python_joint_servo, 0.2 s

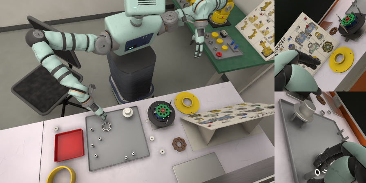R joints 56 125 -58 128 109 -23 8, 464 -384 40, 1 0 -100, 92 38 1, 24, tips 12 21 104, 20 58 105, 6 58 106. L joints 106 102 -39 139 133 -96 80, 419 209 241, 0 0 -100, -94 33 0, 81, tips 13 10 103, 18 -89 104, 3 -90 105. Torso joints 83. Base. Camera 827 -345 832, -45 23 -86, 45 90 1
right.servo_j([0.975, 2.186, -1.009, 2.238, 1.898, -0.397, 0.143])
right.gripper.move(0.024)
right.move_thumb(0.012, 0.021, 0.104)
right.move_index(0.020, 0.058, 0.105)
right.move_middle(0.006, 0.058, 0.106)
left.servo_j([1.842, 1.779, -0.683, 2.422, 2.319, -1.671, 1.405])
left.gripper.move(0.081)
left.move_thumb(0.013, 0.010, 0.103)
left.move_index(0.018, -0.089, 0.104)
left.move_middle(0.003, -0.090, 0.105)
torso.move(0.083)
base.move(0.000, 0.000, 0.000)

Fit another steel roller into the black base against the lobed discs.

right.servo_j([0.983, 2.186, -1.016, 2.237, 1.921, -0.401, 0.114])
right.gripper.move(0.012)
right.move_thumb(0.012, 0.027, 0.104)
right.move_index(0.020, 0.053, 0.105)
right.move_middle(0.006, 0.052, 0.106)
